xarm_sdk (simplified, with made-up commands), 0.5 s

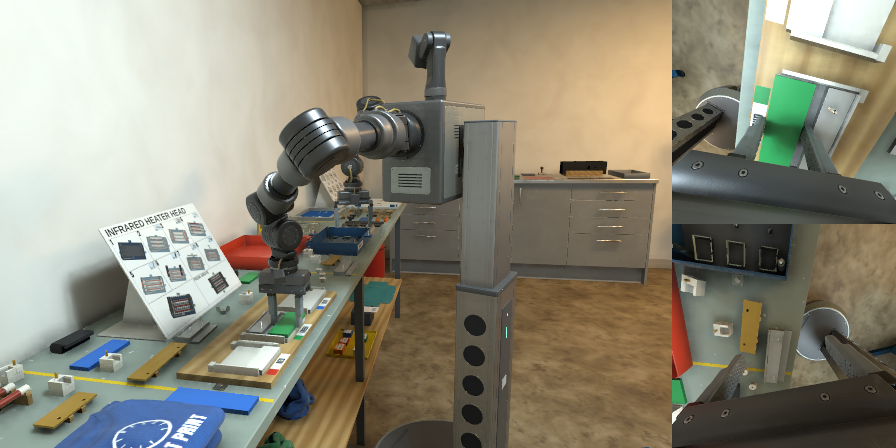R 398 -89 147, 0 0 -100, -75 -66 0, 110. L 190 538 39, -1 0 -100, 93 36 -1, 50. Base. Camera -498 1322 461, 56 -81 -18, -83 -56 -2
right.set_servo_cartesian([397.6, -89.2, 147.2, 179.9, -0.2, -48.5])
right.set_gripper_position(850)
left.set_servo_cartesian([190.0, 538.3, 39.1, -179.6, 0.0, 111.0])
left.set_gripper_position(386)
base.move(0.0, 0.0, 0.0)

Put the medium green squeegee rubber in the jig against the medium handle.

right.set_servo_cartesian([396.9, -89.7, 147.5, 179.9, -0.2, -48.5])
left.set_servo_cartesian([189.9, 537.5, 43.9, -186.4, 0.1, 110.5])
base.move(-0.1, 0.0, 0.0)
